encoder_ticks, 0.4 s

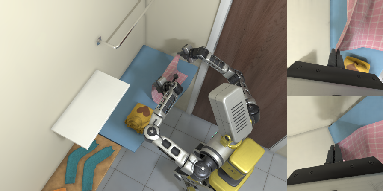R joints 66 44 -37 89 46 -79 -65, 637 -308 217, 75 1 -66, -66 -1 -75, 2. L joints 97 12 -85 88 49 -85 -14, 582 -14 215, 75 -1 -66, -66 1 -75, 2. Torso joints 327. Base. Camera 16 639 1554, 36 -35 -86, -70 -71 0
2794,2546,1624,3063,2573,1147,1308,2,3147,2181,1085,3054,2603,1085,1889,2,327,0,0,2048

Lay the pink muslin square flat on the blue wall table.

2764,2488,1594,2968,2517,1252,1296,0,3092,2185,1045,2987,2548,1180,1871,3,327,0,0,2048
